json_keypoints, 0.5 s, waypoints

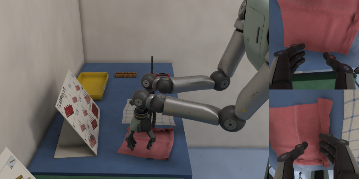R 542 -105 886, 1 10 -99, -15 -98 -10, 31, tips 0 -27 144, 23 22 146, 0 22 146, -23 22 146. L 570 67 896, 1 0 -100, -99 17 -1, 50, tips 0 34 145, 23 -33 146, 0 -33 147, -23 -33 147. Base. Camera 518 1167 1699, 6 -90 -43, -100 -6 -2
{"right": {"points": [540.4, -117.8, 1005.4, 545.7, -80.3, 888.7, 537.9, -130.3, 883.4], "thumb": [0.0, -26.8, 144.3], "index": [23.0, 21.5, 146.2], "middle": [0.0, 21.8, 146.4], "ring": [-23.0, 21.6, 146.2]}, "left": {"points": [568.5, 67.0, 1016.1, 535.8, 72.8, 895.6, 604.4, 61.0, 896.5], "thumb": [0.0, 34.1, 145.0], "index": [23.0, -33.1, 146.4], "middle": [0.0, -33.2, 147.0], "ring": [-23.0, -32.9, 146.6]}, "base": [0.0, 0.0, 0.000]}

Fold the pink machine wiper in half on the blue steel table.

{"right": {"points": [540.2, -117.5, 989.8, 545.3, -80.8, 873.0, 537.8, -129.3, 867.9], "thumb": [0.0, -25.8, 144.8], "index": [23.0, 21.7, 146.2], "middle": [0.0, 22.4, 146.4], "ring": [-23.0, 21.8, 146.2]}, "left": {"points": [568.9, 65.9, 993.5, 536.1, 71.7, 873.1, 605.1, 59.7, 874.0], "thumb": [0.0, 34.3, 145.0], "index": [23.0, -33.3, 146.3], "middle": [0.0, -33.4, 147.0], "ring": [-23.0, -33.5, 146.6]}, "base": [0.1, 0.0, 0.000]}
